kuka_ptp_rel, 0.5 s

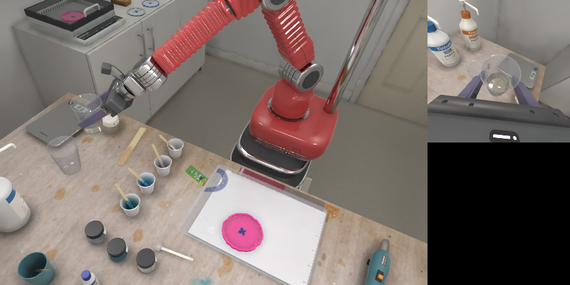R joints 36 29 95 -68 25 -93, 578 -531 179, 31 -70 -64, -92 -40 0, 76. Camera 1065 101 843, -64 -26 -73, -44 89 7

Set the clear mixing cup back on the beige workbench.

PTP_REL {A1 1.25, A2 7.18, A3 1.65, A4 -19.78, A5 -2.09, A6 21.24}
GRIP(72.7)
